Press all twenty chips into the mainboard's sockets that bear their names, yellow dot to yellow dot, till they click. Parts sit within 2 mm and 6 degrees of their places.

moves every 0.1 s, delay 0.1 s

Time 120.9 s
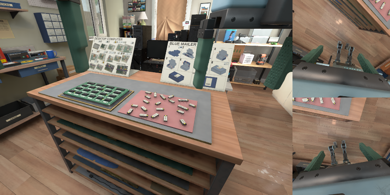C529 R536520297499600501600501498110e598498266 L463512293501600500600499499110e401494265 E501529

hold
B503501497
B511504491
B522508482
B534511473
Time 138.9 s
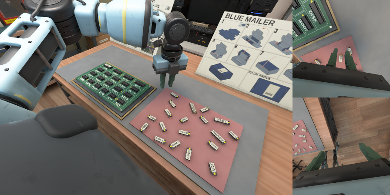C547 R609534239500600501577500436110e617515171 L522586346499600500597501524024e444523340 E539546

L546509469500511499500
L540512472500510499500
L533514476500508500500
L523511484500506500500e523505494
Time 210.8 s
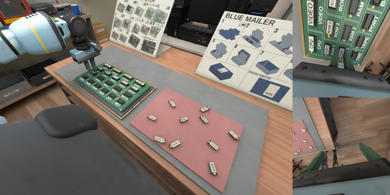C547 R609534239500600501577500436110e617515171 L431595383500600500437500422017e386541321 E539546

hold
hold
hold
L500493500
L501487500
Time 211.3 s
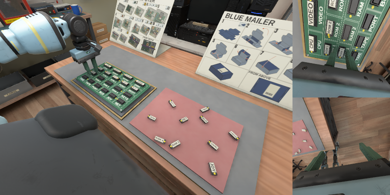C547 R609534239500600501577500436110e617515171 L431594383500600500437500422028e386541321 E539546

L505484498500499500500
L511485495500497500500
L522488490500495500500
L533491485499492500500
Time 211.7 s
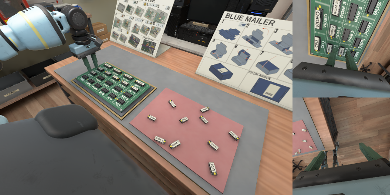C547 R609534239500600501577500436110e617515171 L435588381500600500440500420028e386540322 E539546

L543495480499489500500
L550498477500487500500
L553499476500487500500
Re500500501 L553499476500487500500e525491517
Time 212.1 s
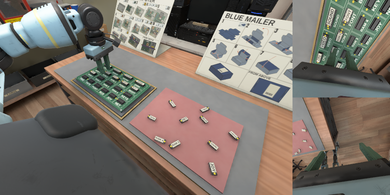C547 R609534239500600501577500436110e617515171 L454586373500600500454500411028e392539326 E539546

L553501476499486500500e529489517
L553500476499486500500
L553500476500486500500
L553500476500486500500
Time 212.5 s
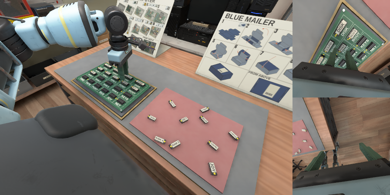C547 R609534239500600501577500436110e617515171 L478586362499600500472500404028e405535334 E539546

L553500476500487499500e542492514
L553500477500487499500e544492512
L553500477500486500500e547493510
L552500476500486500500e548493507
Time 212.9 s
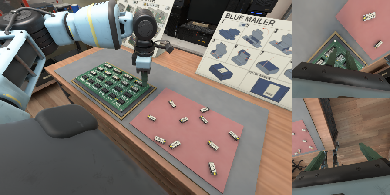C547 R609534239500600501577500436110e617515171 L501586352500600500492500400028e422532340 E539546

L553499476500486499500e549494504
L553500477500487499500e551496501
L553501477500487500500e553495497
L553502476500486500500
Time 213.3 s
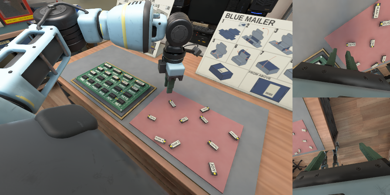C547 R609534239500600501577500436110e617515171 L524586342500600500512500401028e444529342 E539546

L553505476500486500500
L552509477500487499500
L546513480500489499500e545504486
L538514483500491500500
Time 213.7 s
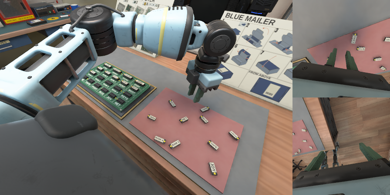C547 R609533239500600501577500436110e617515171 L547588332500600500532500405028e467529337 E539546

L527512489500493500500
L516509494500496499500
L507504497
hold
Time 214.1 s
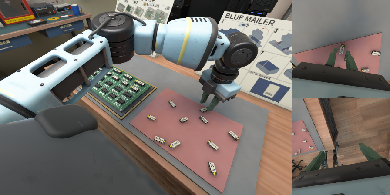C547 R609534239500600501577500436110e617515171 L557593327500600500540500408028e480532332 E539546

L500500500500500500500
hold
L500501500
L500505500
L500509500
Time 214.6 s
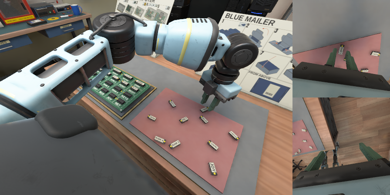C547 R609534239500600501577500436110e617515171 L557593327500600500540500409028e480532332 E539546

L500511500
L500510500
L500507500
L500503500500499500481
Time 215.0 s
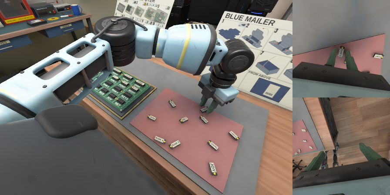C547 R609534239500600501577500436110e617515171 L557598327500600500540500408028e481534332 E539546

hold
hold
hold
L500499500
